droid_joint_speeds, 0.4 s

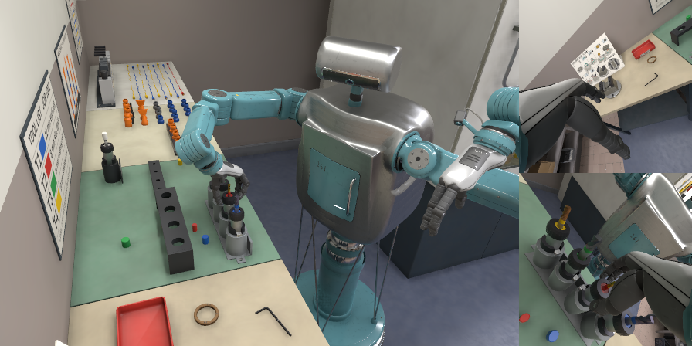R joints 109 15 -94 67 130 -111 -120, 474 -99 983, -1 2 -100, -100 5 1, 46, tips 15 16 125, 24 77 126, 6 77 125. L joints 37 90 33 120 102 -109 32, 339 411 1180, 0 0 -100, -100 0 0, 96, tips 15 12 123, 21 -106 124, 4 -106 125. Torso joints 234. Base. Camera 980 618 1604, -56 -65 -52, -77 63 4

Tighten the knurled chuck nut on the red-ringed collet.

[0.26, -0.25, -0.44, -0.01, -0.04, -0.12, -1.00, 0.77, 0.000, 0.024, 0.000, 0.000, -0.023, 0.000, 0.000, -0.022, 0.000, 0.00, 0.01, 0.00, 0.00, 0.00, 0.01, 0.00, 0.00, 0.000, 0.000, 0.000, 0.000, 0.000, 0.000, 0.000, 0.000, 0.000, -0.001, 0.000, 0.000, 0.000]
